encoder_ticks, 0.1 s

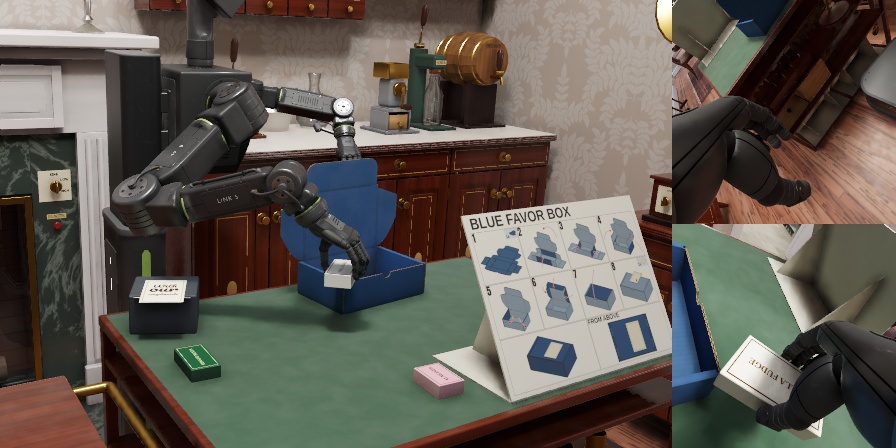R joints -57 16 77 128 68 -67 4, 151 -549 111, 12 7 -99, 79 -62 5, 45, tips 12 9 105, 17 67 105, 3 67 105, -10 67 102, -23 67 91. L joints 85 42 -95 68 124 -75 -84, 556 207 121, 1 5 -100, 22 97 5, 45, tips 12 -11 104, 18 -68 105, 3 -69 106, -11 -68 102, -23 -70 92. Torso joints 692. Base. Camera -505 -1727 556, 46 85 -26, 88 -47 4
1403,2230,2921,3502,2817,1289,2089,45,12,9,105,17,67,105,3,67,105,-10,67,102,-23,67,91,3017,2525,966,2826,3459,1199,1097,45,12,-11,104,18,-68,105,3,-69,106,-11,-68,102,-23,-70,92,692,0,0,2048

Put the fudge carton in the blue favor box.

1407,2293,2868,3514,2915,1283,1961,30,12,29,102,18,56,104,4,62,104,-10,65,102,-23,65,92,3017,2525,966,2827,3459,1199,1097,45,13,-11,104,18,-67,105,4,-69,106,-11,-68,102,-23,-70,92,692,0,0,2048
